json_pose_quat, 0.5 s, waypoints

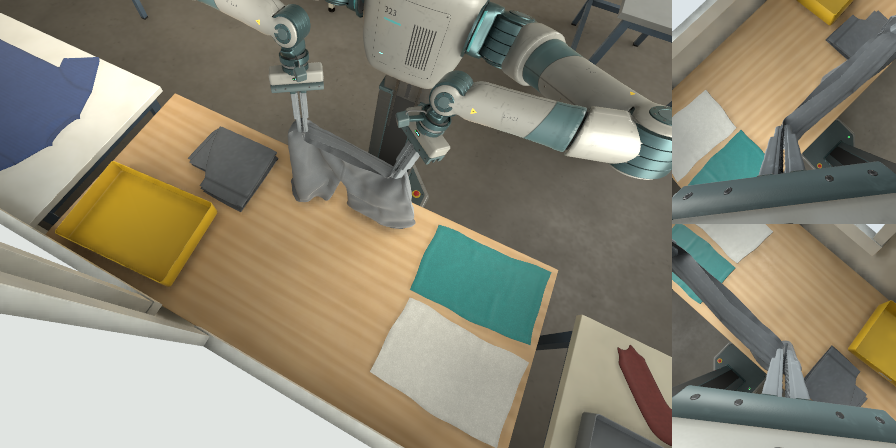R 437 -153 1208, 22 16 -96, 56 -83 -1, 5. L 441 139 1208, 22 -17 -96, -58 -81 1, 4. Base. Camera 939 215 1986, -34 -17 -92, -48 88 1
{"right": {"position": [0.437, -0.153, 1.208], "rotation": [0.046, -0.947, -0.291, -0.128], "gripper": 0.005}, "left": {"position": [0.441, 0.139, 1.208], "rotation": [0.046, 0.943, -0.302, 0.131], "gripper": 0.004}, "base": [0.000, 0.000, 0.000]}

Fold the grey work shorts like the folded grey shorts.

{"right": {"position": [0.506, -0.155, 1.124], "rotation": [0.051, -0.944, -0.288, -0.152], "gripper": 0.000}, "left": {"position": [0.511, 0.142, 1.124], "rotation": [0.049, 0.939, -0.299, 0.160], "gripper": 0.002}}
